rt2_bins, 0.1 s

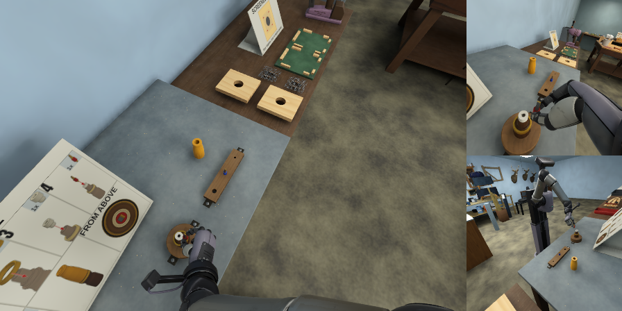R 522 -205 126, 59 0 -81, 0 -100 0, 2, tips 13 29 105, 14 49 106, 6 37 55, -9 35 49. Base. Camera 401 -162 689, 21 -45 -87, -88 -48 4

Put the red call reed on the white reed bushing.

0 128 128 128 128 128 128 255 128 128 128 128 128 128 128 128 128 128 128 128 128 128 128
